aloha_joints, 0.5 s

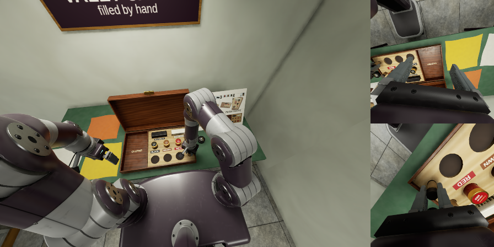R joints -22 32 43 106 1 -1 55, 322 -84 878, 1 0 -100, 57 82 1, 27. L joints 35 -12 23 130 0 39 -55, 250 321 1125, 1 1 -100, 34 94 1, 94. Torso joints 806. Base. Head -8 55. Camera 13 -9 1671, 57 -8 -82, -14 -99 0
[0.608, -0.217, 0.399, 2.264, -0.002, 0.686, -0.956, 1.00, -0.382, 0.562, 0.742, 1.846, 0.021, -0.018, 0.968, 0.29, 0.806, 0.000, 0.000, 0.000, -0.140, 0.960]

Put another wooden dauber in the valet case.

[0.608, -0.217, 0.399, 2.264, -0.002, 0.686, -0.956, 1.00, -0.382, 0.583, 0.739, 1.836, 0.038, -0.026, 0.952, 0.25, 0.806, 0.000, 0.000, 0.000, -0.140, 0.960]
